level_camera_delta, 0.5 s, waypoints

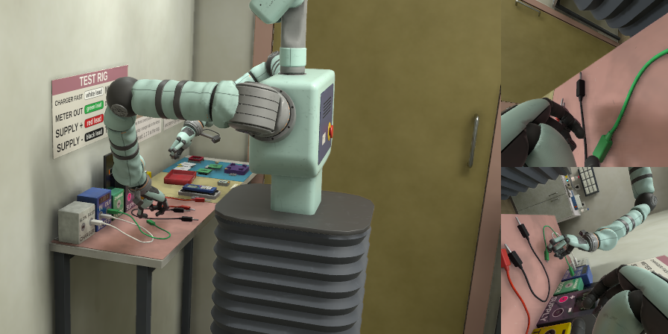R -216 518 2028, -49 86 -18, -18 -29 -94, 7, tips 14 25 90, 15 54 92, 5 36 63. L -248 631 1792, -22 93 30, -80 0 -61, 14, tips 14 -21 91, 15 -58 92, 5 -36 62. Base. Camera 651, 1 25 97, 100 -6 0

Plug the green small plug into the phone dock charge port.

R500500500500500500499t500500500i500500500m500500500 L500522500500500500501t500501500i500500500m500500499 B500500500
